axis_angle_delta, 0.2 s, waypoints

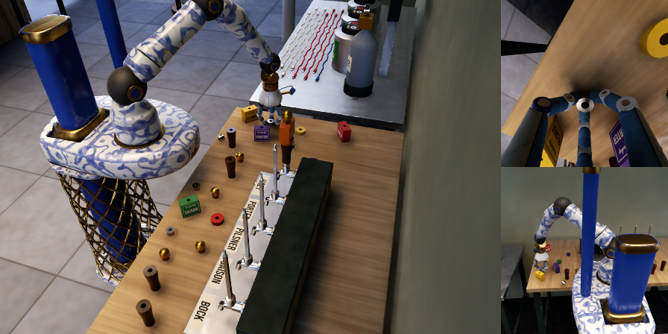R 368 408 17, 0 1 -100, 15 -99 -1, 17, tips 0 -15 147, 15 8 146, -15 8 147. Base. Camera 763 -865 941, -27 70 -66, 94 33 -4

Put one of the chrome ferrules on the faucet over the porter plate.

position: -0.1 -0.1 1.6; gripper: 0.2; thumb: 0.0 0.9 -0.4; index: -1.1 -0.6 -0.5; middle: 1.1 -0.7 -0.6
base: 0.0 0.0 0.0
